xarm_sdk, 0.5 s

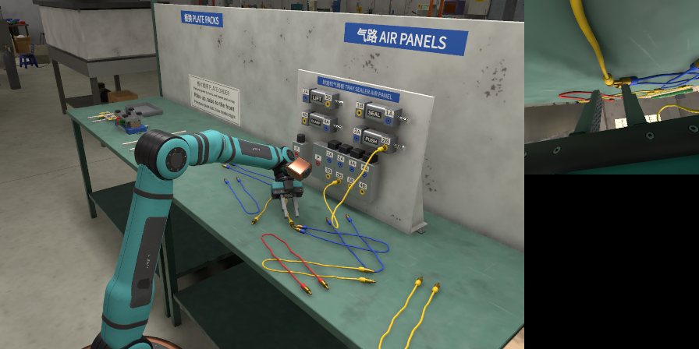R 656 223 885, -9 -79 -60, 99 -11 -1, 28. Base. Camera 214 -944 1597, 25 88 -41, 96 -28 0
arm.set_servo_cartesian([655.6, 223.1, 884.7, -179.5, 53.0, 84.1])
arm.set_gripper_position(219)
base.move(0.0, 0.0, 0.0)

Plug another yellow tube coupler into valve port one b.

arm.set_servo_cartesian([655.2, 218.8, 865.9, -179.4, 53.0, 83.5])
base.move(-0.1, 0.0, 0.0)
